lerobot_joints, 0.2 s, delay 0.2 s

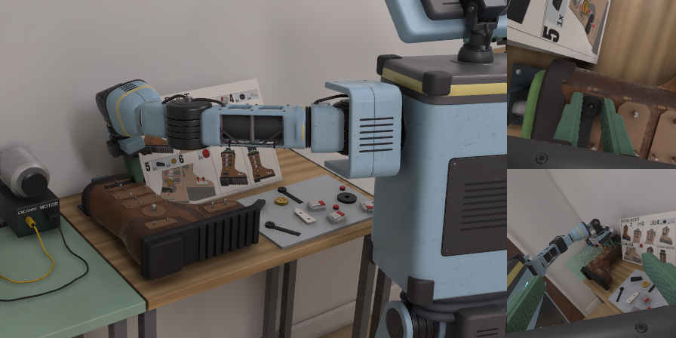R joints 46 48 4 123 -55 70 -3, 343 -205 485, 12 99 -7, 93 -14 -35, 110. L joints 85 71 -86 54 -75 81 -90, 435 631 129, 8 -23 -97, -94 -34 1, 21. Torso joints 514. Base. Camera -1331 857 978, 87 -26 -42, -27 -96 5
{"right_j1.pos": 45.6, "right_j2.pos": 47.5, "right_j3.pos": 4.4, "right_j4.pos": 122.5, "right_j5.pos": -54.7, "right_j6.pos": 70.1, "right_j7.pos": -2.9, "right_grip.pos": 100, "left_j1.pos": 85.4, "left_j2.pos": 71.2, "left_j3.pos": -85.9, "left_j4.pos": 53.7, "left_j5.pos": -74.6, "left_j6.pos": 81.1, "left_j7.pos": -89.9, "left_grip.pos": 19, "t1.pos": 514.0, "forward.pos": 0.0, "left.pos": 0.0, "turn_left.pos": 0.0}

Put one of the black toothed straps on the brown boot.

{"right_j1.pos": 45.7, "right_j2.pos": 47.6, "right_j3.pos": 4.5, "right_j4.pos": 122.6, "right_j5.pos": -54.6, "right_j6.pos": 70.1, "right_j7.pos": -2.9, "right_grip.pos": 100, "left_j1.pos": 87.3, "left_j2.pos": 71.7, "left_j3.pos": -85.4, "left_j4.pos": 55.1, "left_j5.pos": -75.9, "left_j6.pos": 83.3, "left_j7.pos": -88.4, "left_grip.pos": 33, "t1.pos": 513.8, "forward.pos": 0.0, "left.pos": 0.0, "turn_left.pos": 0.0}
